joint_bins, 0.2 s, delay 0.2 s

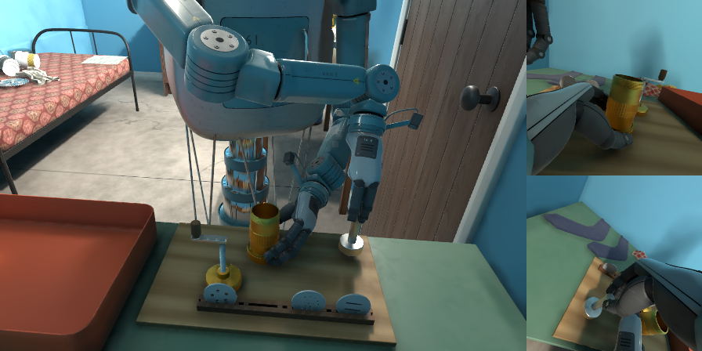R joints 71 -10 -94 73 35 -104 121, 459 62 116, 0 0 -100, 79 -61 0, 11, tips 15 33 125, 21 59 126, 4 60 125. L joints 9 10 -45 83 57 -9 10, 395 -91 28, 3 -85 -53, -97 9 -21, 59, tips 18 -14 125, 21 -91 125, 4 -85 127. Torso joints 339. Base. Camera 881 -296 490, -80 32 -51, 35 93 3

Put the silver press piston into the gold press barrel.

153 151 123 171 151 128 129 0 129 131 127 128 125 126 128 127 127 128 128 128 128 129 128 128 116 128 128 128 128 128 128 128 128 128 128 128 128 128
